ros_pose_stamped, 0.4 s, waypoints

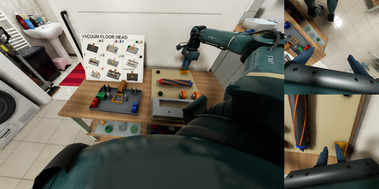R 410 -626 931, 1 0 -100, 94 -33 0, 24. L 363 203 1162, 0 0 -100, 0 100 0, 110. Base. Head -34 49. Camera 94 -45 1301, 55 -37 -75, -57 -82 0
right_pose: {position: {x: 0.4101, y: -0.6260, z: 0.9307}, orientation: {x: 0.816, y: 0.578, z: 0.004, w: 0.000}}
right_gripper: {position: 0.0241}
left_pose: {position: {x: 0.3634, y: 0.2030, z: 1.1623}, orientation: {x: 0.000, y: 1.000, z: 0.000, w: 0.000}}
left_gripper: {position: 0.1100}
base: {forward: 0.0000, left: 0.0000, turn_left: 0.000}
head: {pan: -0.601, tilt: 0.847}

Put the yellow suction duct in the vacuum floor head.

right_pose: {position: {x: 0.4047, y: -0.6559, z: 0.9268}, orientation: {x: 0.833, y: 0.553, z: 0.001, w: 0.004}}
left_pose: {position: {x: 0.3636, y: 0.2031, z: 1.1622}, orientation: {x: 0.000, y: 1.000, z: 0.000, w: 0.000}}
base: {forward: 0.0000, left: -0.0001, turn_left: 0.000}
head: {pan: -0.600, tilt: 0.847}
